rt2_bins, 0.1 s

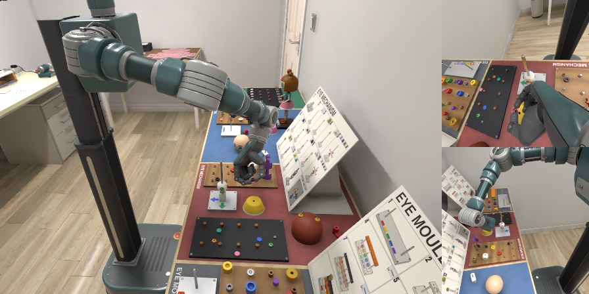R 504 -218 84, 33 -71 -62, -90 -3 -44, 2, tips 18 33 107, 18 58 108, 6 43 67, -10 41 60, -21 40 54. Base. Camera 473 -872 615, -8 85 -52, 100 8 -4

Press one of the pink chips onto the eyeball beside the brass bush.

0 124 133 130 121 118 120 254 128 128 128 128 128 128 128 128 128 128 128 128 128 128 128 128 128 128
